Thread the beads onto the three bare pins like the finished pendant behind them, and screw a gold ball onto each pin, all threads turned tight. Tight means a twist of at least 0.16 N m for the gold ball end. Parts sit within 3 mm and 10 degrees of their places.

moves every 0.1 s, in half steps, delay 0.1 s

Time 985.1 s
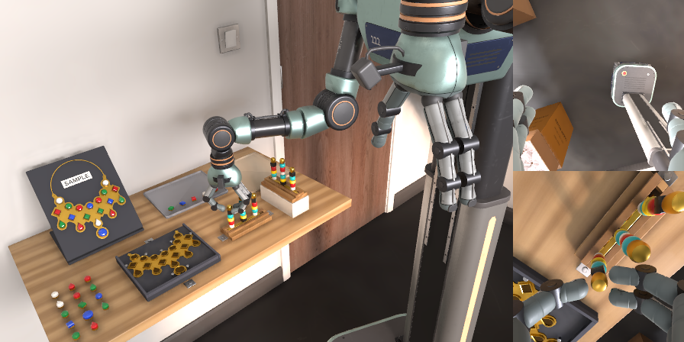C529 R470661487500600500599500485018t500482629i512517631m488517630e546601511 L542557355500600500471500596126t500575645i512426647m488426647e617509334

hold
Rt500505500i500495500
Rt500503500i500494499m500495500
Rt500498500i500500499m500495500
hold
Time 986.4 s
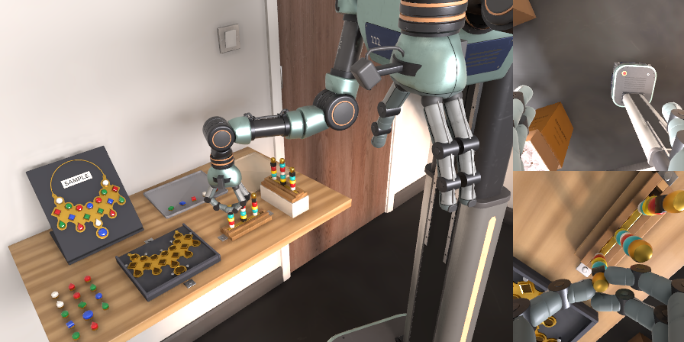C529 R470661487500600500599500485001t500489628i512513631m488500625e546601511 L542557355500600500471500596126t500575645i512426647m488426647e617509334

Rt500506497i500491496m500501502
Rt500507497i500490496m500499501
Rm500498500
R500498503500508500500t500508496i500489495
R498500504498522501500i500488494m500498499
R497500502498536501500t500509495i500487494m500498499
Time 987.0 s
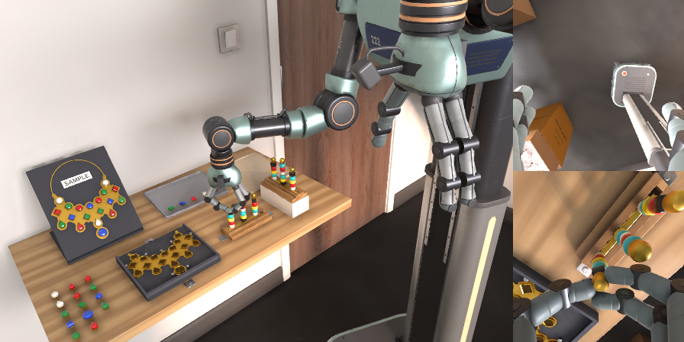C529 R470661487500600500598500483001t500489629i512513631m488500628e546601511 L542557355500600500471500596126t500575645i512426647m488426647e617509334

R498500504500540500500m500498499
R498500504500534500500t500510494i500486493m500497498
Rt500512493i500484492m500496498
Rt500513492i500483491m500495497
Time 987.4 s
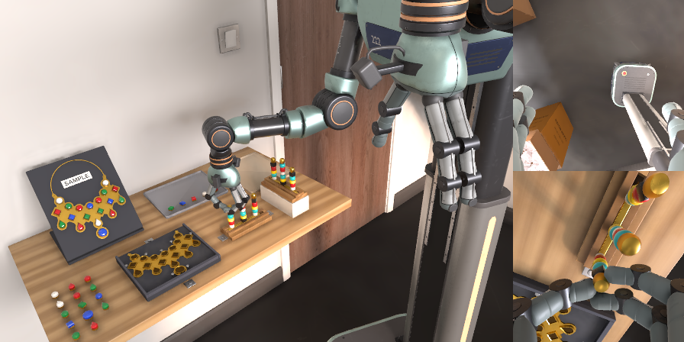C529 R470661487500600500591500458000t500490629i512513631m488500627e545601512 L542557356500600500471500596126t500575645i512426647m488426647e617509334

Rt500514490i500482490m500494496
hold
R498500501500508500500
R500500503500524500500
R500500503498536501500
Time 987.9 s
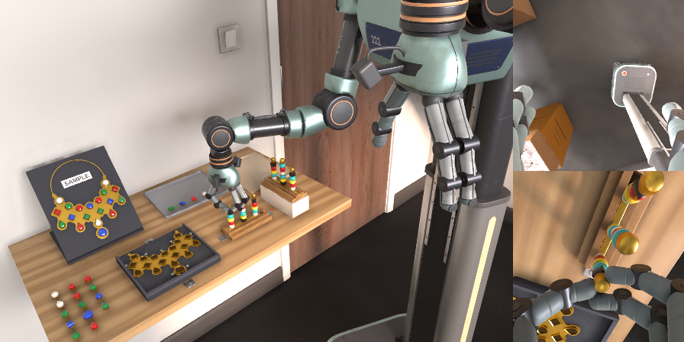C529 R470661487500600500589500455000t500490629i512514631m488498627e545601512 L542557355500600500471500596126t500575645i512426647m488426647e617509334

R500500503498540501500
R500500503500532500500
R500500503500518500500
hold
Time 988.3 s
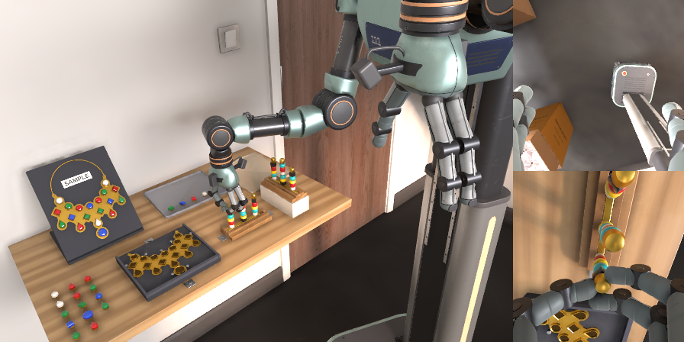C529 R470661488500600500575500434000t500490629i512513631m488498627e545601512 L542557355500600500471500596126t500575645i512426647m488426647e617509334

hold
R498500501500486500500
R500500500501474502500
R500500500501480502500
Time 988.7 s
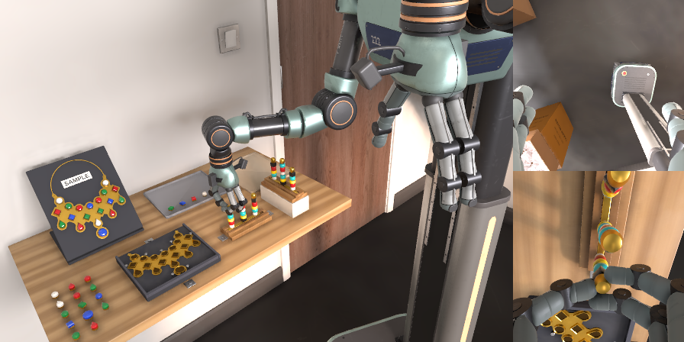C529 R470661488500600500575500434000t500490629i512513631m488498627e545601512 L542557355500600500471500596126t500575645i512426647m488426647e617509334

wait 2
Rt500511494i500486493m500496497
Rt500504498i500495498m500499499
Rt500499500i500501500m500501500
Rt500498500i500502500m500502500
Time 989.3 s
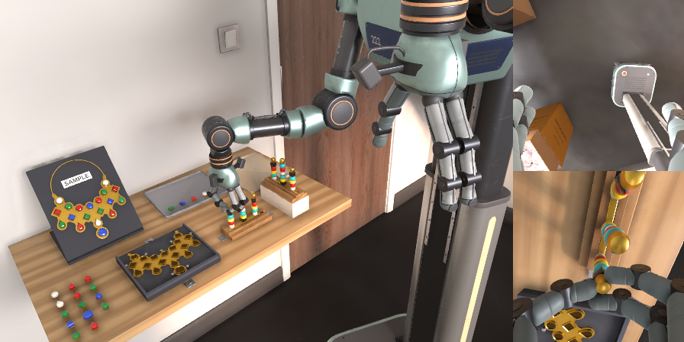C529 R470661487500600500581500441000t500490629i512513631m488498627e545601512 L542557355500600500471500596126t500575645i512426647m488426647e617509334

Rt500496500i500503500m500504500
Rt500495500i500503500m500505500
Rt500493501i500505500m500513502
R501498502t500497501i500504500m500513503
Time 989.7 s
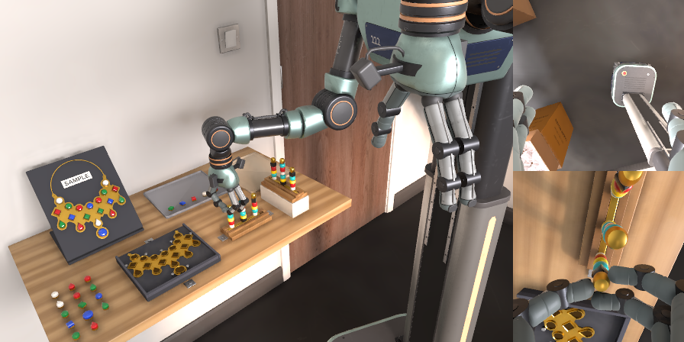C529 R469661487500600500581500441006t500487629i512517631m488501627e545601512 L542557355500600500471500596126t500575645i512426647m488426647e617509334

Rt500499500i500500499
Ri500496500m500506502
Ri500496500
Ri500497500
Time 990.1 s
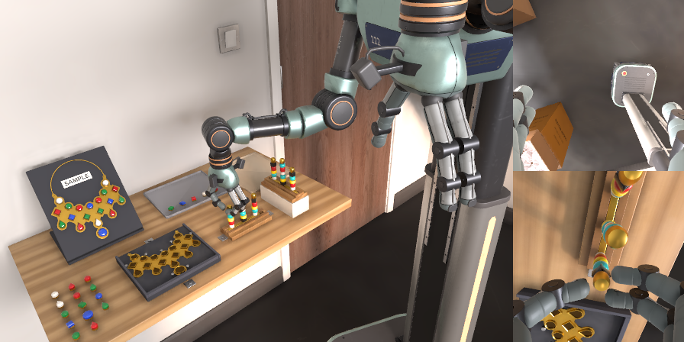C529 R469661487500600500581501441016t500483629i512519631m488514630e545601512 L542557355500600500471500596126t500575645i512426647m488426647e617509334

hold
hold
Rt500498500i500501499m500502500
hold
R501498502500498500500i500501500
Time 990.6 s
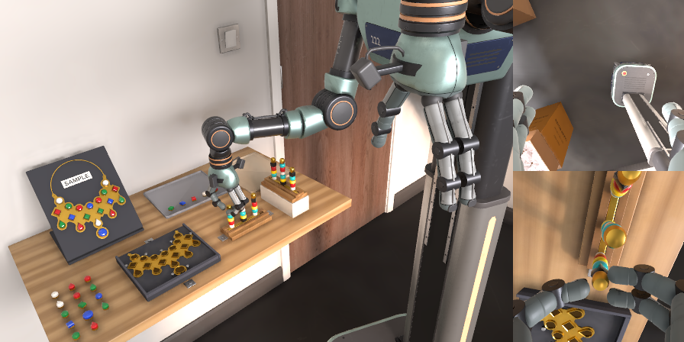C529 R469661487500600500581500441016t500483629i512516631m488515631e545601512 L542557355500600500471500596126t500575645i512426647m488426647e617509334

R504498502499476498500
R506498501497450500500
R506500501498454501500
hold
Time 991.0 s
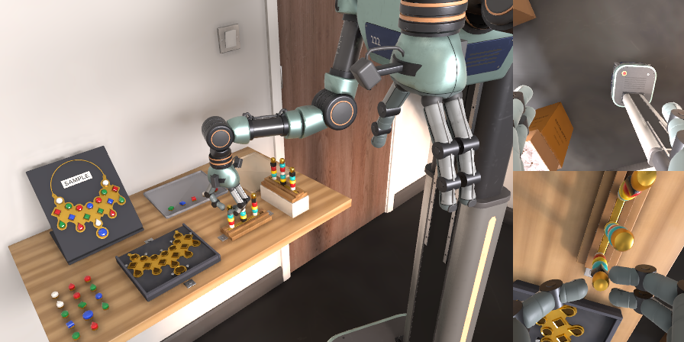C529 R470661487500600500590500456019t500482629i512517631m488517631e546601512 L542557355500600500471500596126t500575645i512426647m488426647e617509334

hold
R501498502
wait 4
Rt500506500i500495500m500495500
hold
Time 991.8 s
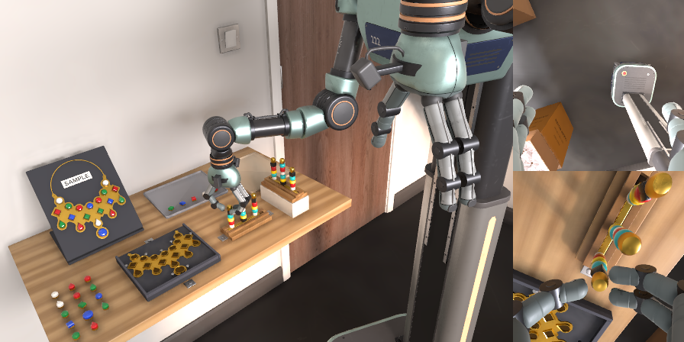C529 R470661487500600500593500464019t500482629i512517631m488517631e546601512 L542557355500600500471500596126t500575645i512426647m488426647e617509334

Ri500495500m500495500
Rt500503500m500495500
Rt500498500i500500499m500495500
Rm500495500
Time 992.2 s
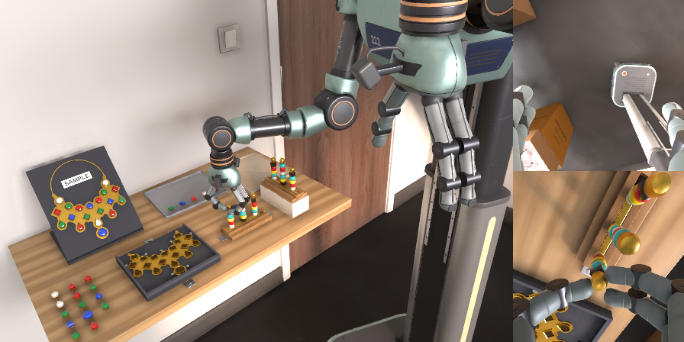C529 R470661487500600500593500464009t500487630i512514631m488511631e546601512 L542557355500600500471500596126t500575645i512426647m488426647e617509334

Rm500495500
Rt500502499i500498499m500499499
R501498502t500509496i500493497m500495497
Rt500514492i500488494m500491494
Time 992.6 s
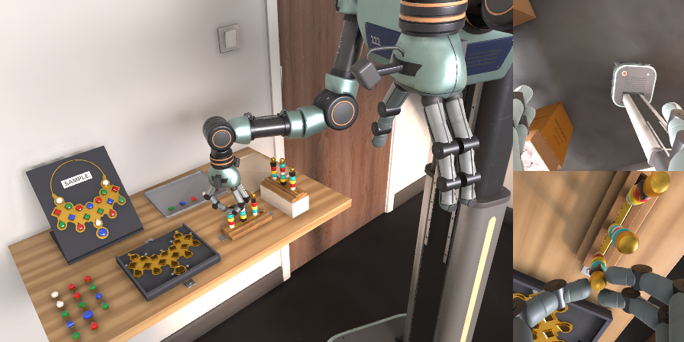C529 R470661487500600500593500464008t500485629i512514630m488506631e546601512 L542557355500600500471500596126t500575645i512426647m488426647e617509334

Rt500515490i500486492m500490493
Rt500513491m500493495
Rt500514491i500483492m500495498
hold
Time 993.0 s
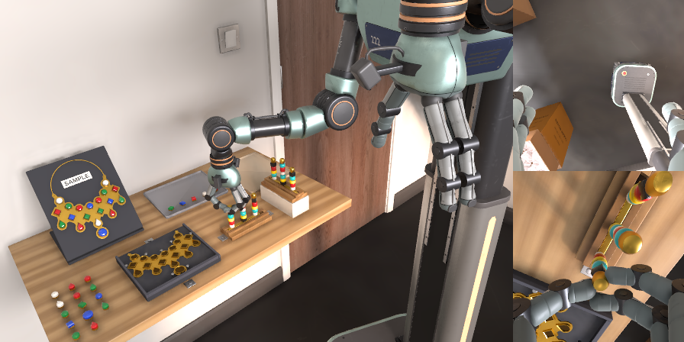C529 R470661487500600500593500464000t500489628i512514631m488499626e546601511 L542557355500600500471500596126t500575645i512426647m488426647e617509334

Rt500512493i500485493m500497499
Rt500508495i500487494m500500501
Rt500506496i500489495m500502501
R504498505502498499500
R506500505
R506500505
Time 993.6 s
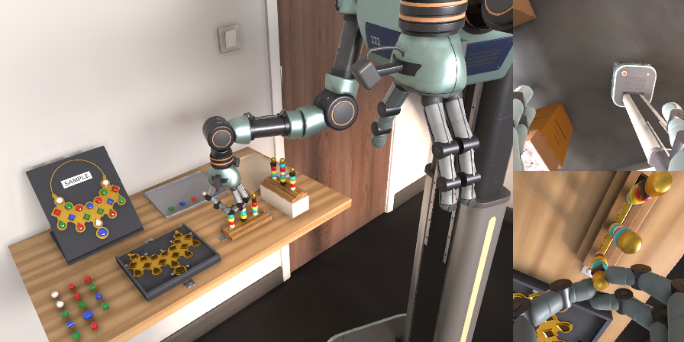C529 R470661487500600500594500465001t500489629i512514631m488500627e546601511 L542557355500600500471500596126t500575645i512426647m488426647e617510334

hold
hold
hold
hold
R500498503500516500500
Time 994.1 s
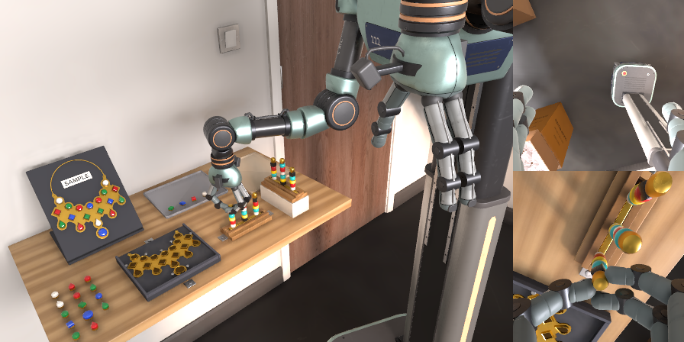C529 R471661487500600500594500465001t500489629i512514631m488500627e546601512 L542557355500600500471500596126t500575645i512426647m488426647e617510334

R498498504498530501500
R498498504498524501500
hold
R500498503500502500500
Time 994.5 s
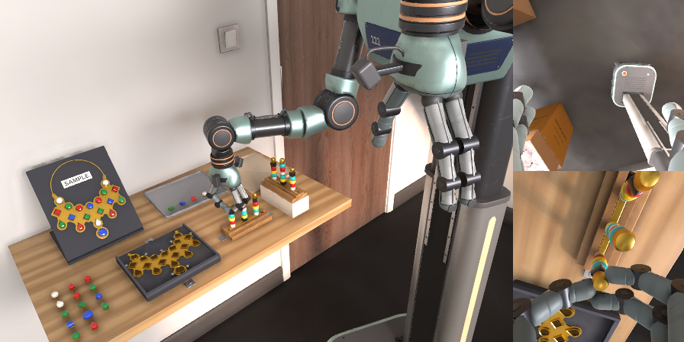C529 R470661488500600500588500452001t500489629i512514631m488500627e546601512 L542557355500600500471500596126t500575645i512426647m488426647e617509334

Rt500508495i500487494m500498499
R500498503500504500500t500511493i500485492m500496497
R500500503500518500500t500512492i500484491m500495497
R501500504500532500500t500514491i500483490m500495497
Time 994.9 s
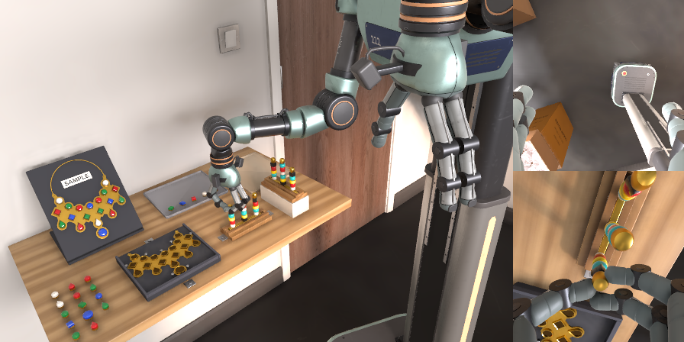C529 R470661488500600500585500447000t500489629i512514631m488499627e546601512 L542557355500600500471500596126t500575645i512426647m488426647e617509334

R501500504500540500500m500495497
R501500504500538500500
R501500504500526500500
hold
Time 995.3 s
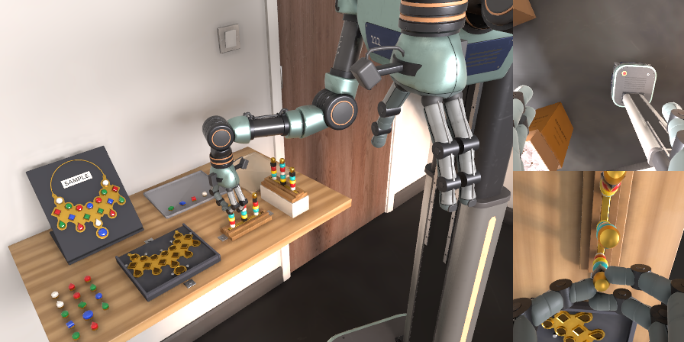C529 R470661488500600500571500429000t500490629i512514631m488498627e546601512 L542557355500600500471500596126t500575645i512426647m488426647e617509334

Rt500515490i500482490m500494496
hold
hold
R501500502500486500500
R503500500500476500500
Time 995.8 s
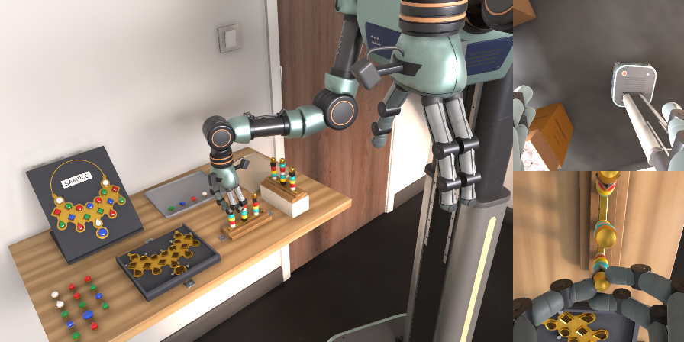C529 R470661488500600500569500428000t500490629i512514631m488498627e546601512 L542557355500600500471500596126t500575645i512426647m488426647e617509334

R503500500499482498500
hold
R502500503500498500500
hold
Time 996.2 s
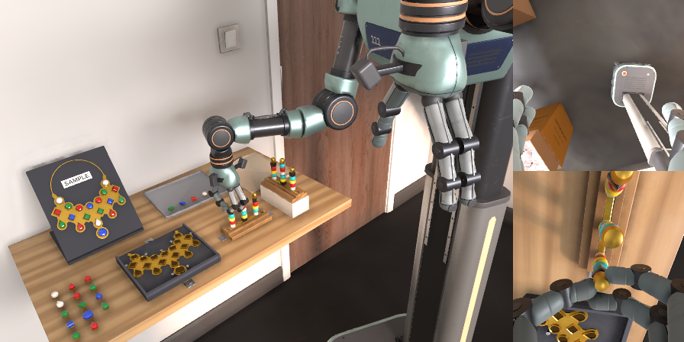C529 R470661488500600500577500436000t500490629i512514631m488498627e546601512 L542557355500600500471500596126t500575645i512426647m488426647e617509334

hold
Rt500511493i500485493m500496497
Rt500504498i500495498m500499499
Rt500499500i500501500m500501500
Rt500498500i500502500m500502500
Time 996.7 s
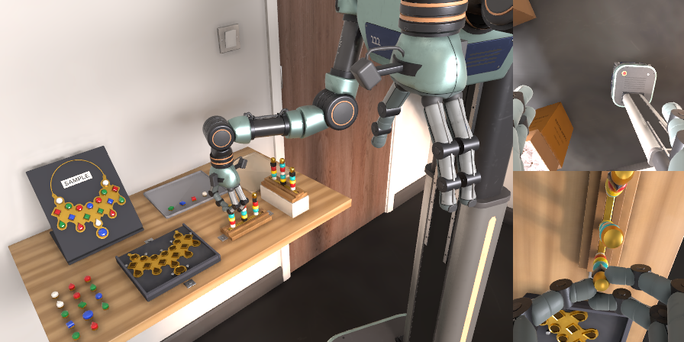C529 R470661488500600500577500437000t500490629i512514631m488498627e546601512 L542557355500600500471500596126t500575645i512426647m488426647e617509334

Rt500496500i500504500m500504500
Rt500495500i500505501m500505500
Rt500494500i500508501m500513502
Rt500497500i500508501m500513503
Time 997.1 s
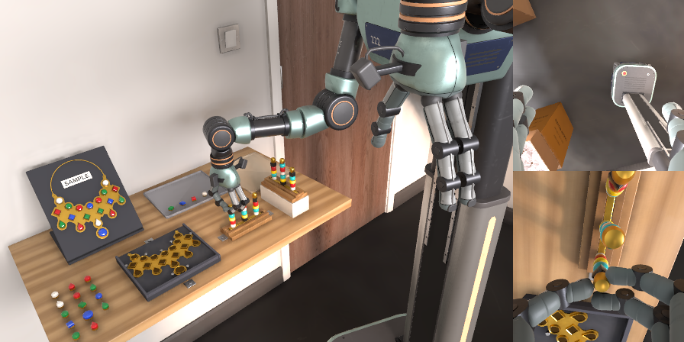C529 R470661488500600500577500437005t500486629i512515630m488501627e546601512 L542557355500600500471500596126t500575645i512426647m488426647e617510334

R501496502i500508501
Ri500507502m500506502
Ri500507502
hold
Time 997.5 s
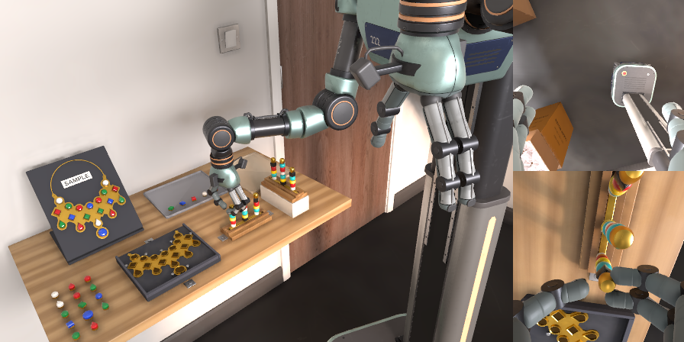C529 R470661488500600501577500437016t500483629i512519629m488514630e546601512 L542557356500600500471500596126t500575645i512426647m488426647e617510334

hold
Ri500497500
Ri500492500
Rt500504500i500496500m500496500
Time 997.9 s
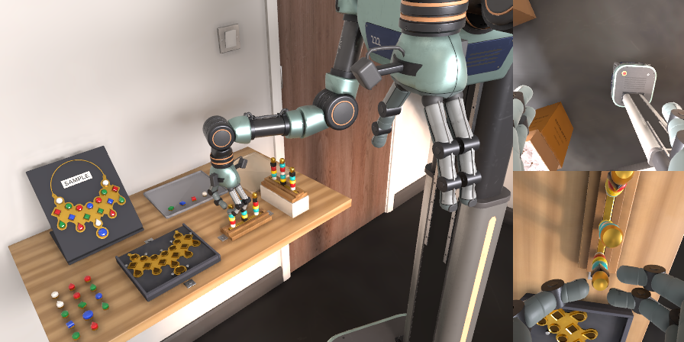C529 R470661488500600500577500437020t500483629i512524631m488515630e546601512 L542557355500600500471500596126t500575645i512426647m488426647e617510334

Ri500495500m500495500
Ri500495500m500495500
Rt500503500i500495500m500495500
Ri500495500m500495500
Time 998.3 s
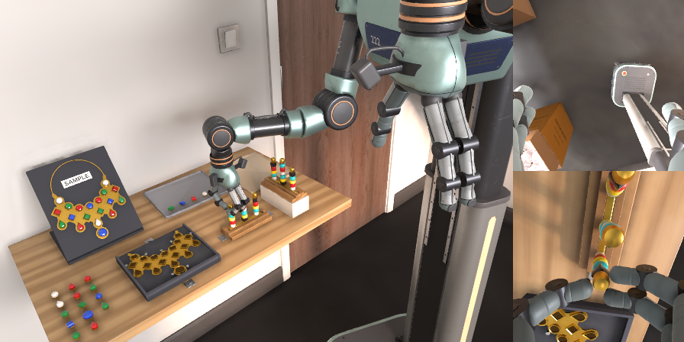C529 R470661488500600500577500437010t500487629i512516631m488511631e546601512 L542557355500600500471500596126t500575645i512426647m488426647e617509334

Rt500503500i500497500m500495500
Rt500501499i500497499m500498499
Rt500507494i500492495m500495496
Rt500512490i500488492m500491493
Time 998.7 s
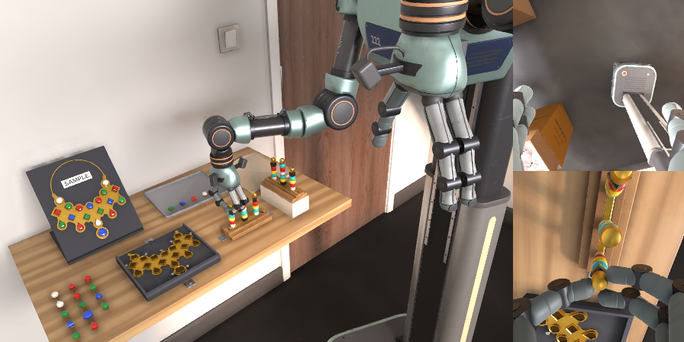C529 R470660488500600500577500437006t500488630i512515632m488506631e546601512 L542557355500600500471500596126t500575645i512426647m488426647e617509334

Rt500514490i500486491m500491493
Rt500514491i500484492m500492496
hold
Rt500514491i500482491
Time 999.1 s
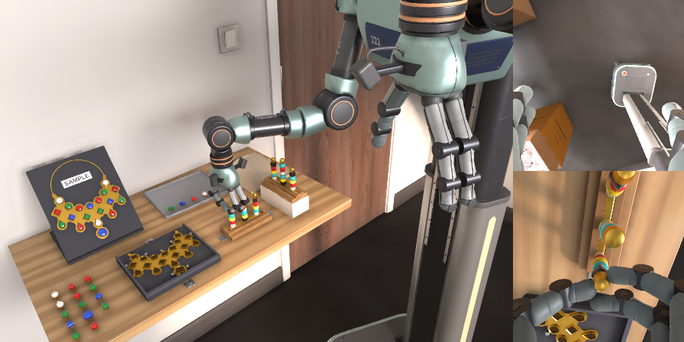C529 R470661488500600500578500437001t500490628i512515631m488499625e546601512 L542557355500600500471500596126t500575645i512426647m488426647e617509334

Rm500495498
Rt500514490i500481490
R501500504498504501500
R501500504498518501500
R501500504500532500500
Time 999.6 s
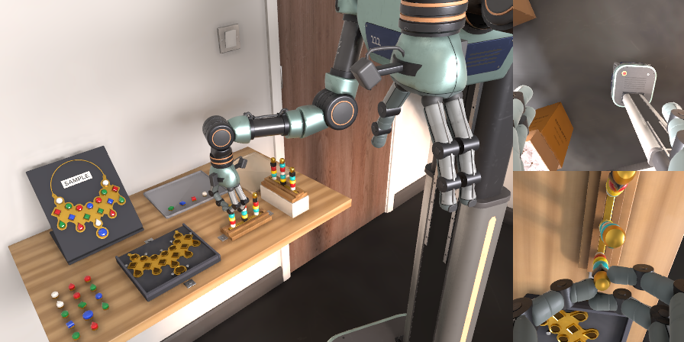C529 R470661488500600500574500433000t500490629i512515631m488498627e546601513 L542557355500600500471500596126t500575645i512426647m488426647e617509334

R501500504500538500500
R501500504500538500500t500515490i500482491m500495497
R502500503500524500500
R501500502500510500500
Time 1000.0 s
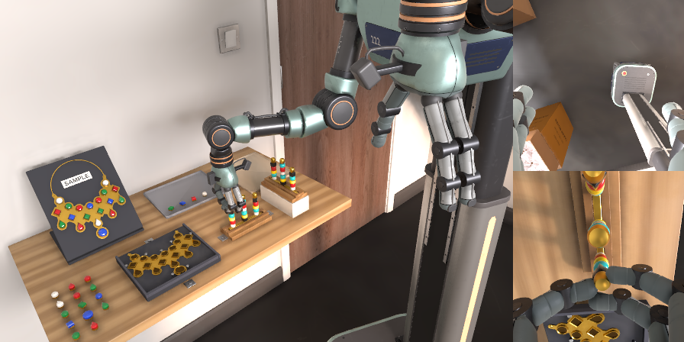C529 R470661489500600500557500418000t500490629i512515631m488498627e546601513 L542557355500600500471500596126t500575645i512426647m488426647e617509334

hold
hold
hold
R501500502500488500500
R503500500500476500500
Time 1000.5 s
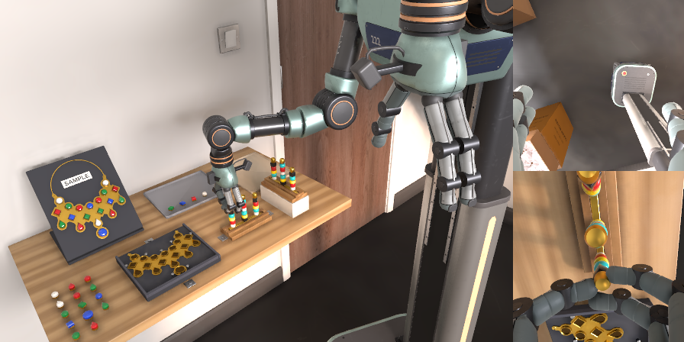C529 R470661489500600500556500417000t500491629i512515631m488498627e546601513 L542557355500600500471500596126t500575645i512426647m488426647e617509334

R503500500499480498500
hold
hold
hold
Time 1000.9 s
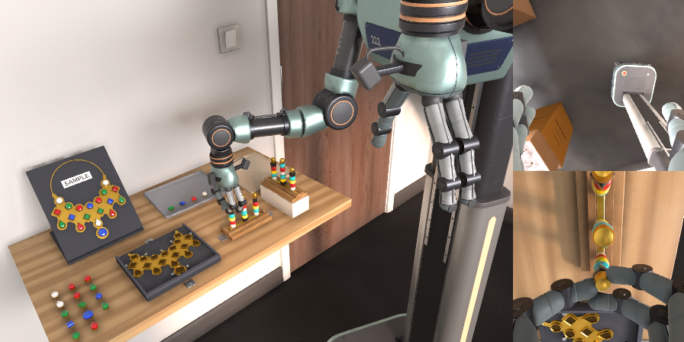C529 R470661488500600500565500424000t500491629i512515631m488498627e546601513 L542557355500600500471500596126t500575645i512426647m488426647e617509334

Rt500509494i500488495m500497498
Rt500502499i500497499m500499499
Rt500499500i500501500m500501500
Rt500497500i500503500m500503500
Rt500496500i500505501m500504500
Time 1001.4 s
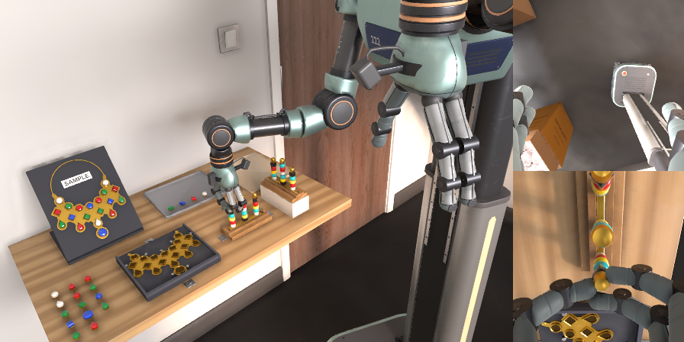C529 R470661488500600500565500424000t500489629i512514631m488499627e546601513 L542557355500600500471500596126t500575645i512426647m488426647e617509334

Rt500494500i500507501m500510501
Ri500508501m500513502
Ri500508501m500512503
Rt500499500
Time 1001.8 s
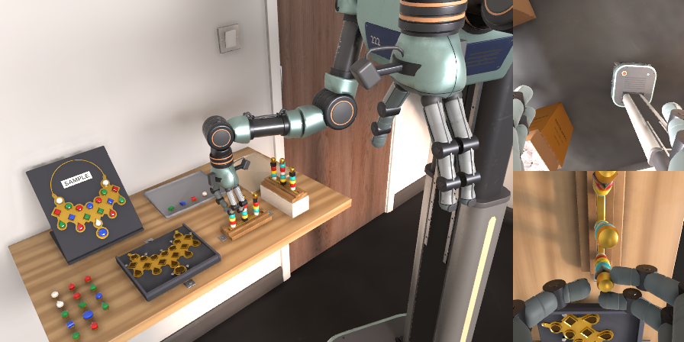C529 R470661488500600500565500424014t500484629i512519631m488509628e546601513 L542557355500600500471500596126t500575645i512426647m488426647e617510334

Ri500499500m500504502
Ri500495500m500502501
Ri500493499
Rm500501500
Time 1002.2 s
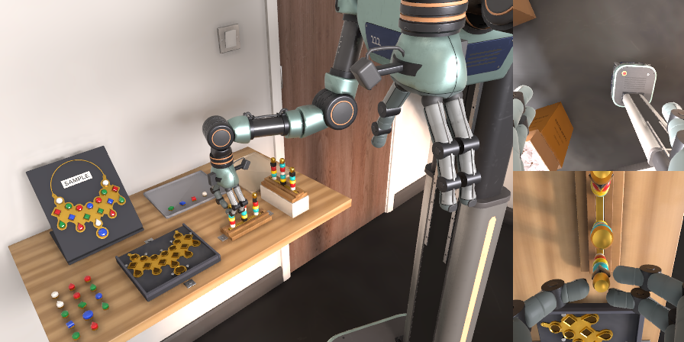C529 R470661488501600500565500424017t500483629i512520631m488515630e546601513 L542557355500600500471500596126t500575645i512426647m488426647e617510334

hold
Ri500498500
hold
hold
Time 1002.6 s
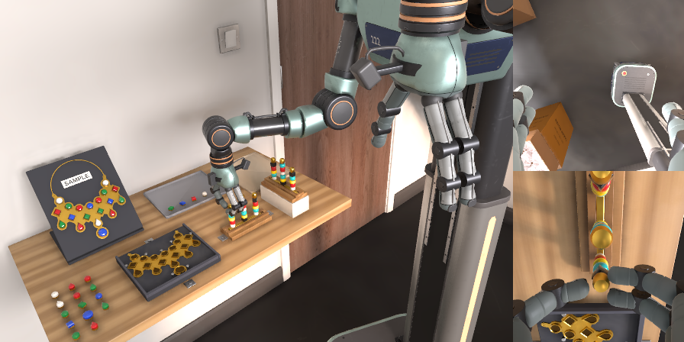C529 R470661488501600500565500424016t500483629i512516630m488515630e546601513 L542557355500600500471500596126t500575645i512426647m488426647e617509334

hold
Rt500499500i500501500m500502500
hold
R501498502498496501500
R503498500498472501500
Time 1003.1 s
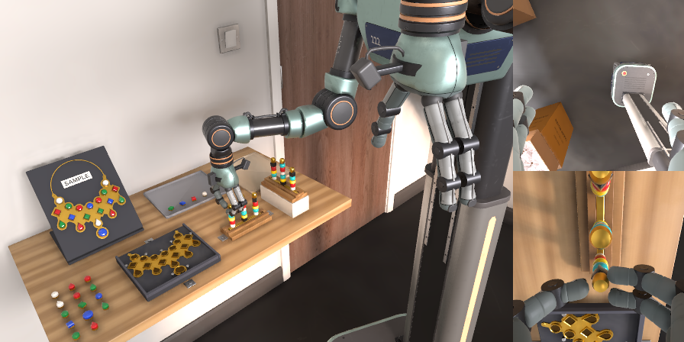C529 R470661488500600500565500424017t500482629i512516631m488516631e546601513 L542557355500600500471500596126t500575645i512426647m488426647e617509334

R504498499500442500500
R503500498500426500500
R504500499500426500500
R503498500500450500500
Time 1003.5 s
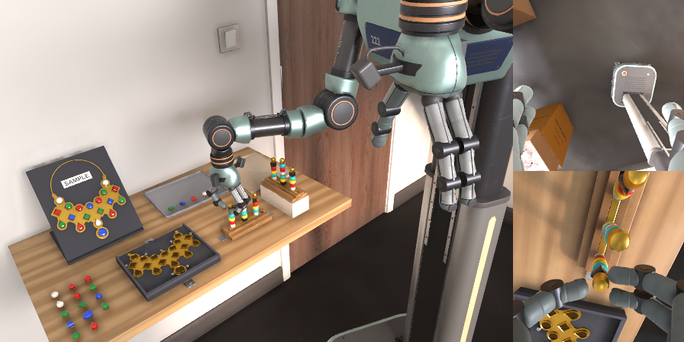C529 R470661488500600500587500451018t500482629i512517631m488517631e546601512 L542557355500600500471500596126t500575645i512426647m488426647e617509334

hold
hold
hold
hold
R503500500
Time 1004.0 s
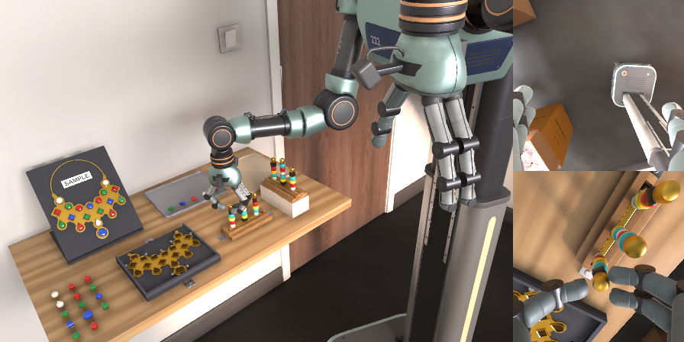C529 R470661487500600500596500471018t500482629i512517631m488517631e546601512 L542557355500600500471500596126t500575645i512426647m488426647e617509334

hold
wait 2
Rt500505500i500495500m500495500
hold
Rt500505500i500495500m500495500
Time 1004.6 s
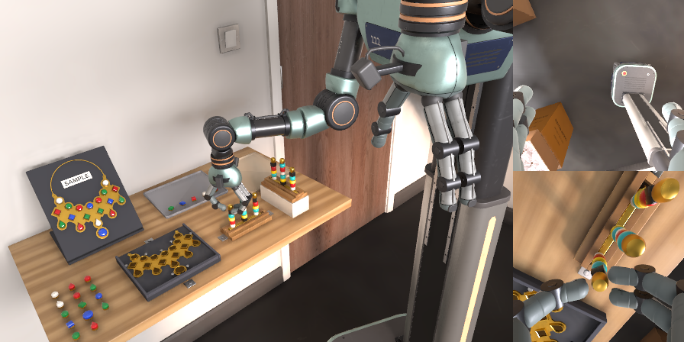C529 R471661487500600500596500471014t500484629i512515631m488515631e546601512 L542557355500600500471500596126t500575645i512426647m488426647e617509334

Rt500504500i500501500m500495500
Rt500498500m500495500
Rm500495500
Rm500495500
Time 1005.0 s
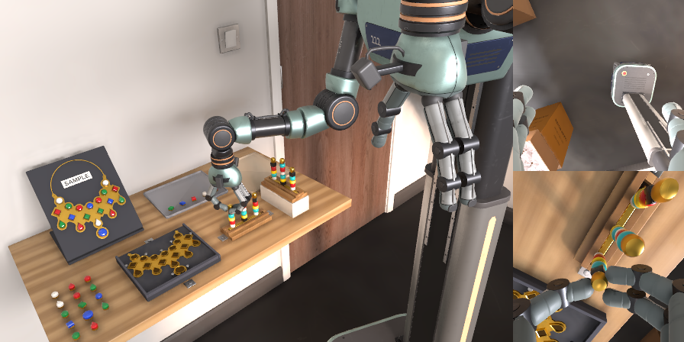C529 R471661487500600500596500471008t500487630i512515631m488510631e546601512 L542557355500600500471500596126t500575645i512426647m488426647e617509334

Rt500501500i500499500m500500499
Rt500508496i500494497m500496497
Rt500514492i500489494m500492494
Rt500516489i500486492m500489493
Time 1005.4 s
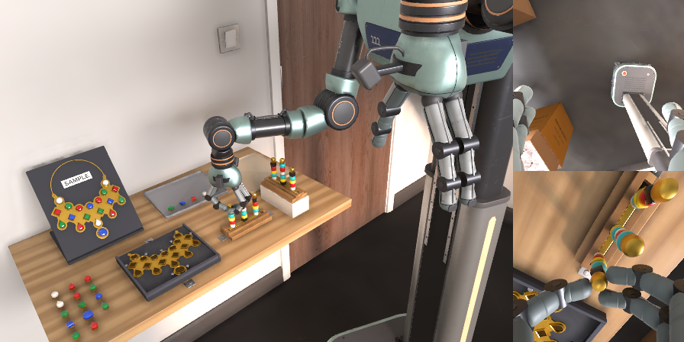C529 R471661487500600500596500471007t500487629i512514631m488507630e546601512 L542557355500600500471500596126t500575645i512426647m488426647e617509334

Rt500513491m500492495
Rt500510494i500487494m500497500
Rt500507497i500489496m500501502
Rt500505497i500491496m500502502
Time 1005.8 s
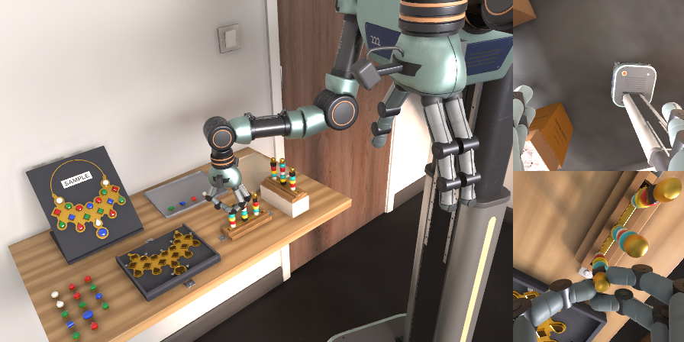C529 R471661487500600500596500471000t500490629i512514631m488500626e546601512 L542557355500600500471500596126t500575645i512426647m488426647e617509334

hold
hold
Rt500506497i500490496m500499500
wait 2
R500498503500516500500
R498498504501532502500
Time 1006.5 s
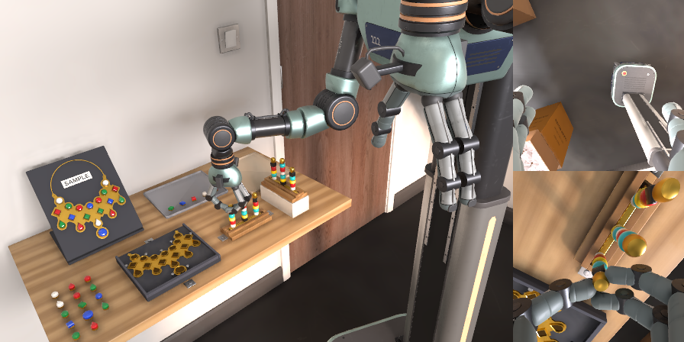C529 R471661487500600500594500467001t500489629i512514631m488500627e546601512 L542557355500600500471500596126t500575645i512426647m488426647e617510334

R499498506500540503500
R501498504498538501500
R500498503500524500500
R500498503500508500500
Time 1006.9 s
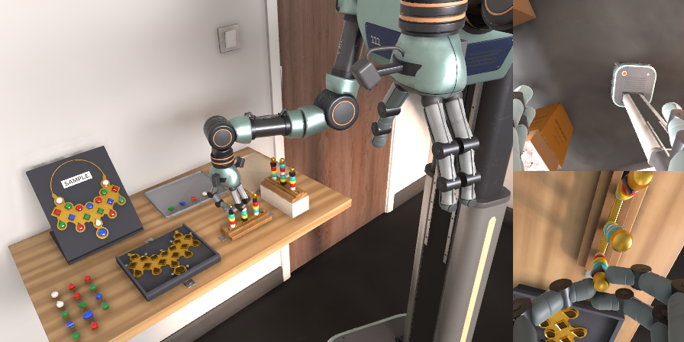C529 R470661488500600500584500446001t500489629i512514631m488500627e547602512 L542557355500600500471500596126t500575645i512426647m488426647e617509334

Rt500507496i500489495
Rt500509494i500488494m500498499
R501498502500504500500t500511493i500486493m500496498
R501500504500518500500t500513491i500485491m500495497
R501500504500532500500t500514490i500483490m500495496
